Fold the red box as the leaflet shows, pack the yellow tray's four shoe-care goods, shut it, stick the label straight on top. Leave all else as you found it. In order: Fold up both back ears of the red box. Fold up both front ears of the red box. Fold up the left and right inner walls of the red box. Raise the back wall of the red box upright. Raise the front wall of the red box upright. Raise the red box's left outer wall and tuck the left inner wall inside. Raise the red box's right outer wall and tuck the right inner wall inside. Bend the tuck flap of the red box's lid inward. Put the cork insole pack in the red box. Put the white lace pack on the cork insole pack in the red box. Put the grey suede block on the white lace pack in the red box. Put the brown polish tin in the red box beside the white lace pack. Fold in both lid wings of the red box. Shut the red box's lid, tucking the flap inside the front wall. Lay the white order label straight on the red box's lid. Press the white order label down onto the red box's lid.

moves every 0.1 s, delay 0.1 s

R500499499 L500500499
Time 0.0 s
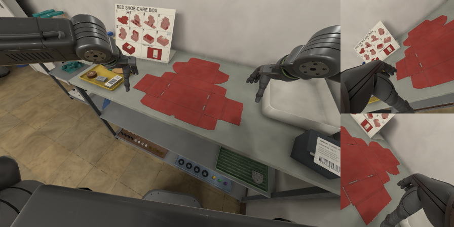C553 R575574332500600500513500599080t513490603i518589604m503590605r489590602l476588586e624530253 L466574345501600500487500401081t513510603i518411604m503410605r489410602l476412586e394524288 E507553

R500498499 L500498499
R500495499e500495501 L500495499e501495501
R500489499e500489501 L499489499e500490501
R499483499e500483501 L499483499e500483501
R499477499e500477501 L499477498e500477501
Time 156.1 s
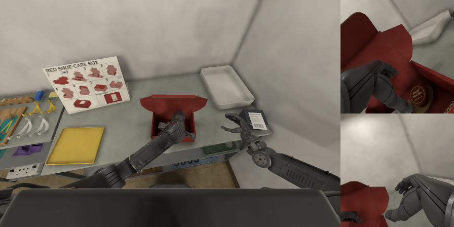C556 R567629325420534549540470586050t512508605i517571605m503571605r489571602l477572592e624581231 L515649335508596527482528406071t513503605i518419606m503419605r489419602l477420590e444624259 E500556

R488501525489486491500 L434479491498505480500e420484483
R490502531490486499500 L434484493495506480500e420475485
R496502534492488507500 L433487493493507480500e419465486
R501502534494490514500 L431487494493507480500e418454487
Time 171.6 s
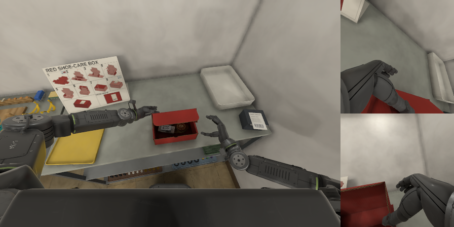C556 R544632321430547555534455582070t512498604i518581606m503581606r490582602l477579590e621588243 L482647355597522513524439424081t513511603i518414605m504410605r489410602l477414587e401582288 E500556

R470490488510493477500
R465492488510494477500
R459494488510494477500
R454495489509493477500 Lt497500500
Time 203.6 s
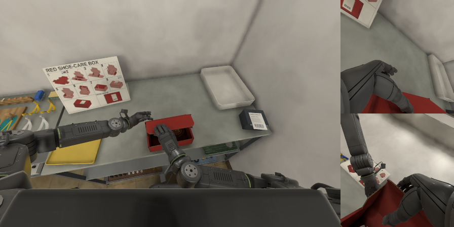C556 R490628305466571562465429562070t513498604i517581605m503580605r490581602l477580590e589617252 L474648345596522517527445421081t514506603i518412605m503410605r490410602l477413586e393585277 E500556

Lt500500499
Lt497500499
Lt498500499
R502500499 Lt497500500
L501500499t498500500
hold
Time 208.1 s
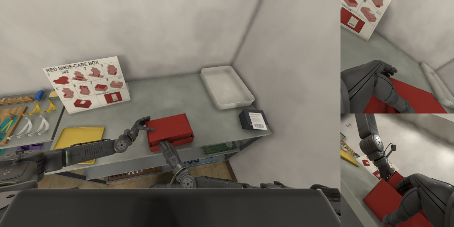C556 R493661299461570560462429559069t513498604i517580605m503580605r490578603l477580590e587619246 L474653336593520531535478409081t514510603i518412605m503410605r490410602l476411585e395596267 E500556

Ll497503502
R501500501r499506499 Ll497504502
R501500500
R501500498r499507500 L502502498501499500500l498504502
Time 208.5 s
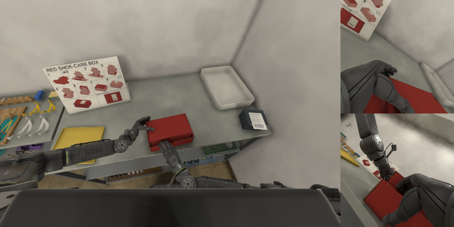C556 R493662299462570560462429559069t513498604i517580605m503580605r489578602l477580590e587619246 L474653337593521531535478409081t514510603i518412605m503410605r490410602l476411585e395597267 E500556

R502499493r499507500 L502503499503499500500l498502501
R504495485 L502505499506498501500t494501500
R509490480500501500500r500507499 L503507498507498501500
R524480484500505500500r500503499e522490488 L503508497508498502500t492499500
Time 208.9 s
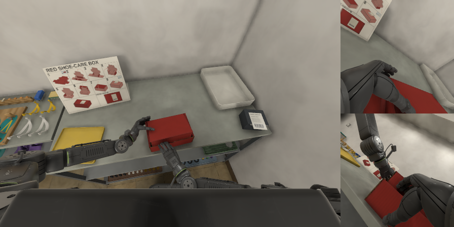C556 R493662298462571560462429559069t513498604i517580605m503580605r489580602l477580590e588619245 L474654337593520532536480409081t515511603i518412605m503410605r490410602l475412586e396597266 E500556

R540471492500510500500r501497500e531484487 L503508496509499502500
R552465501500514500500r501495501e537478488 L503507496508500502500t493497500l500501501
R558464505500516500500e538474488 L503506497508500502500
R561467508500516500500 L502506497507500502500t495497500l501503501
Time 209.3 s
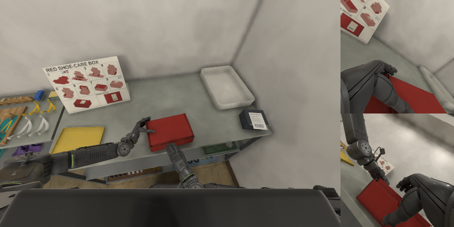C556 R501655294466571562466429562069t513498604i517580605m503580605r489584602l477580590e597615241 L474656336592519535537488408081t512513603i518412605m503410605r490410602l474413586e398600266 E500556

R564473510500514500500 L502506497507500502500l501505502
R566481513500512500500 L501507497507500502500l502505502
R568488515500511500500 L502506497506500502500t495497501l501502501
R569494516500510500500
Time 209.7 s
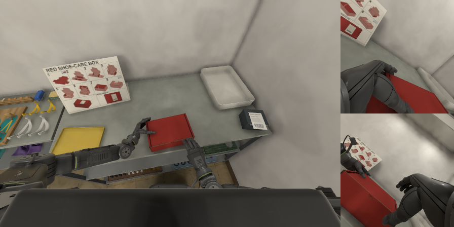C556 R521645296476571566476430567069t513498604i517580605m503580605r490581602l477580590e609604238 L475657336592518536537496407081t512511603i518412605m503410605r490410602l476414587e400602266 E500556

R569496516500509500500
R569498517500508500500 Lt489498500
R569498517500508500500 Lt488498500
R569498517500508499500 Lt487498500l500503501
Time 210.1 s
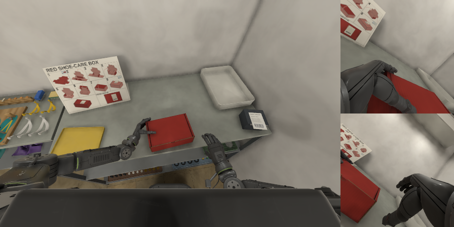C556 R543643301483572567483430570069t513498604i517580605m503580605r490581602l477580590e620590238 L475658335591517537537500407081t517510604i518412605m503410605r490410602l477414587e400603266 E500556

R569498517500508499500 Lt486498499
R569498516499508499500 Lt485498499l500504501
R568498516499508500500 Ll499503501
R568498516499508500500 Lt484498499
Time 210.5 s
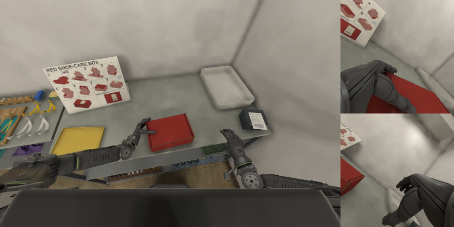C556 R569643308489572568490431572069t513498604i517580605m503580605r490581602l477580590e626577238 L475658335591517537537500407081t517510604i518412605m503410605r490410602l477415587e400603266 E500556

R568499517499508500500 Lt483498499
R569499517499508499500 Ll500506503
R569499516499508499500 Lt482498498l500504502
R569498516499508499500 L501503498l500508503
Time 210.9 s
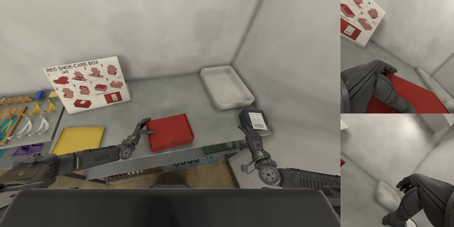C556 R591642313495573568496432573069t513498604i517580605m503580605r490581602l477580590e629566239 L475658335592517536537500407081t516511603i518412605m503410605r490410602l477416587e400603266 E500556

R568498516499508499500 Lt481498498l500506503
R568499517500509499500 Lt481497498
R565503518500508500500 Ll500506502
R555516522500507500500 Lt480497498l500507502
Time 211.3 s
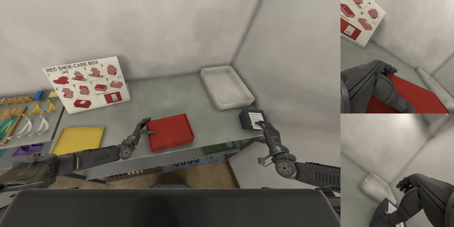C556 R614642318501574567502433574069t513498604i517580605m503580605r490581602l477580590e630561239 L474658335591517537537500407081t516511603i518412605m503410605r490410602l477417588e400603266 E500556

R541528524499505500500
R524527519 Lt480496498
hold
hold
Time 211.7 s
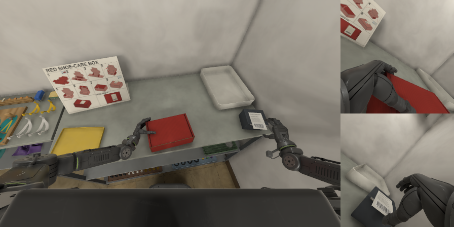C556 R629648326505574567506433574069t513498604i517580605m503580605r490581602l477580590e628569240 L474658335591517537537500407081t516512603i518412605m503410605r490410602l477419588e400603266 E500556

R499501500500501499500 Lt479495498
Lt478495498l501505502
hold
hold
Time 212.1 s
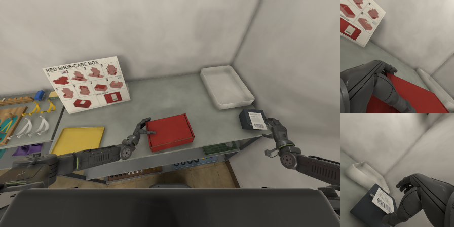C556 R630650327506574567507433574069t513498604i517580605m503580605r490581602l477580590e628571241 L474658335591517537537500407081t516512603i518412605m503410605r490410602l477418588e400603266 E500556

R500510501t500507500i500494500m500495500r500496500l500495502 L500500499t479495498
R501519503t500512500i500488500m500489500r500490500l500489502e494518506 L499495501l501506502
R501524506t500513500i500488500m500488500r500489500l500488502 L495487504t479495498
R500521509t500512500i500488500m500488500r500489500l500488500 L489481507t479494498l501506502
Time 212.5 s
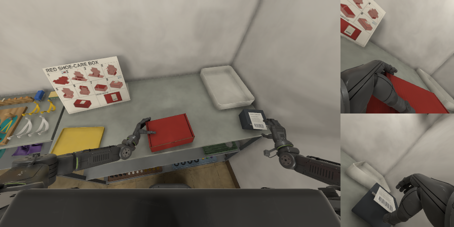C556 R630653327506574567507433574059t513504604i517575605m503576605r490577603l477575592e627574241 L474657336591517537537499407081t513511603i518412605m503410605r490410602l477418588e399602266 E500556

R500513512t500503500i500496500m500495500r500492500l500497500 L481477507l502505502
R500507513t500505500i500497500m500499500r500493500l500498500 L476478506l501499500
R500501510t499500500i500498500m500498500r500498500l500499500 L481484503t501499500l500491497
Rt500503500i500495500m500495500r500496500l500497500 Lt512503502l499489496
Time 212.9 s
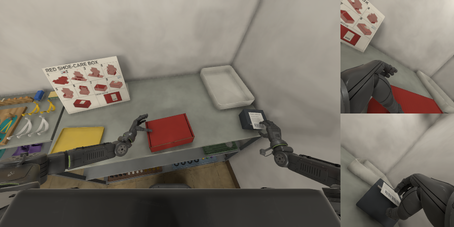C556 R631658331506574567507433574040t513513604i517565605m503566605r490565603l477566592e624580244 L470651337591518537537500407081t494506601i518412605m503410605r490410602l478423590e394598265 E500556

Rt500504500 L496496500t516504502l498491497
Rt501506499m500499499 Lt515504502
Rt501514498i500494499m500497499
Rt500501500i500499500m500499500
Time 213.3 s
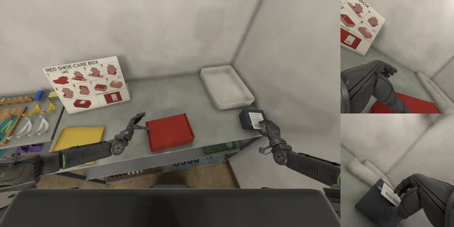C556 R631658332506574567507433574031t513517604i517561605m504562605r490562603l477563592e624581244 L467649338591518537537501407081t508510603i518412605m503410605r490410602l477413586e393596265 E500556

Rt500505499i500497499m500497500
Rt499494501i500503500m500500501
R498499499 L498500499e501498504
Ri500503501m500501500
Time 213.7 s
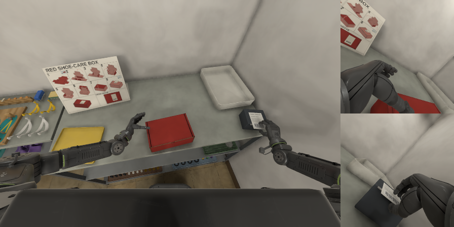C556 R631658332506574567507433574023t513523604i517558605m504560605r490561603l477563592e624581244 L467649338591518537537501407081t513511603i518412605m503410605r490410602l477414587e393596265 E500556

L498500500
hold
hold
hold
